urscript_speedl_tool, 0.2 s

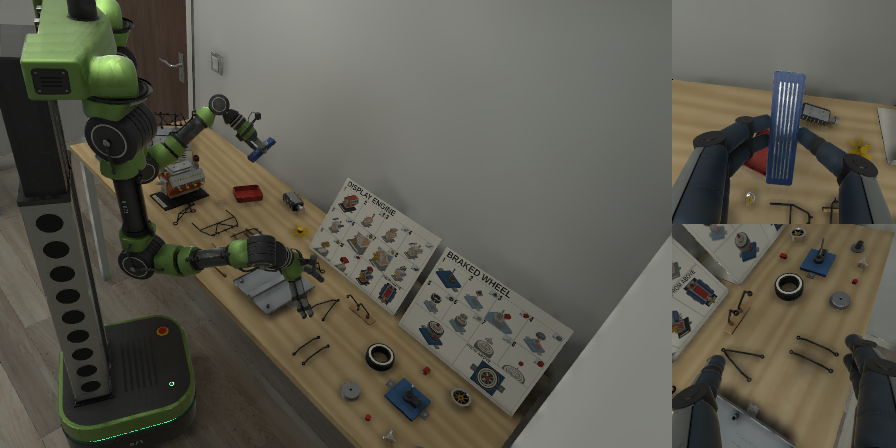R 96 993 969, 62 77 -16, -24 0 -97, 126, tips 0 -75 146, 12 74 147, -12 74 147. L -148 913 1637, 45 79 42, 71 -4 -70, 26, tips 0 21 145, 12 -21 146, -12 -21 146. Base. Camera 1153, 10 60 80, 99 -16 0

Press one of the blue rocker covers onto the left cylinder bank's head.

speedl(in_tool([0.000, 0.001, 0.002, 0.00, 0.00, 0.00]), a=5) # right
rq_move(0) # right
set_thumb([0.000, 0.000, 0.000]) # right
set_index([0.000, 0.000, 0.000]) # right
set_middle([0.000, 0.000, 0.000]) # right
speedl(in_tool([0.010, 0.134, -0.056, -0.19, 0.09, 0.38]), a=5) # left
rq_move(233) # left
set_thumb([0.000, 0.000, 0.000]) # left
set_index([0.000, 0.000, 0.000]) # left
set_middle([0.000, 0.000, 0.000]) # left
set_base([0.000, 0.000, 0.00])
